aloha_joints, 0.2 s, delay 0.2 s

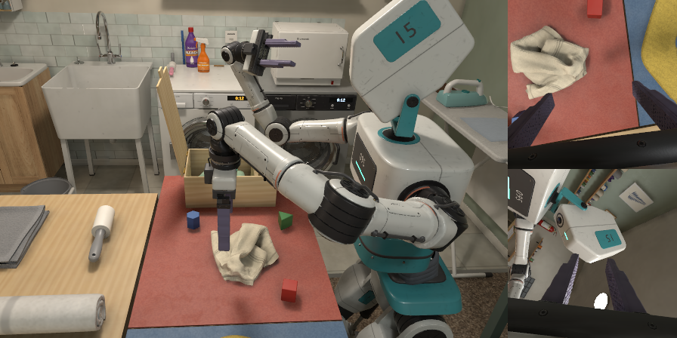R joints 74 18 9 73 -29 111 50, 326 -231 503, -68 71 18, -23 -45 86, 45. L joints 118 31 -100 84 -67 98 -128, 491 162 198, 0 0 -100, 0 100 0, 128. Torso joints 315. Base. Camera 446 893 773, -2 -87 -50, -100 0 3
[2.065, 0.541, -1.742, 1.459, -1.162, 1.707, -2.232, 1.00, 1.287, 0.306, 0.164, 1.269, -0.507, 1.929, 0.872, 0.35, 0.315, 0.000, 0.000, 0.000]

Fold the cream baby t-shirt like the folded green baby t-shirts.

[2.065, 0.541, -1.742, 1.460, -1.162, 1.707, -2.232, 1.00, 1.359, 0.324, -0.103, 1.331, -0.574, 1.890, 0.778, 0.35, 0.315, 0.000, 0.000, 0.000]
